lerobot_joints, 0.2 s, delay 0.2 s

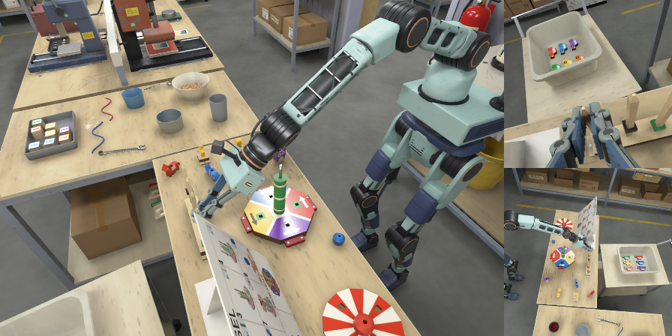R joints -13 63 -3 57 -28 16 -143, 876 132 151, 73 -1 -68, -1 -100 0, 9. Torso joints 428. Base. Camera 915 628 743, -24 -69 -68, -93 36 -3
{"j1.pos": -13.0, "j2.pos": 62.6, "j3.pos": -2.6, "j4.pos": 57.4, "j5.pos": -28.0, "j6.pos": 15.7, "j7.pos": -142.6, "grip.pos": 6, "t1.pos": 427.6, "forward.pos": 0.0, "left.pos": 0.0, "turn_left.pos": 0.0}

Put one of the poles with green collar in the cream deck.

{"j1.pos": -12.0, "j2.pos": 59.6, "j3.pos": -0.6, "j4.pos": 58.0, "j5.pos": -28.1, "j6.pos": 18.2, "j7.pos": -144.1, "grip.pos": 0, "t1.pos": 427.5, "forward.pos": 0.1, "left.pos": 0.0, "turn_left.pos": 0.0}
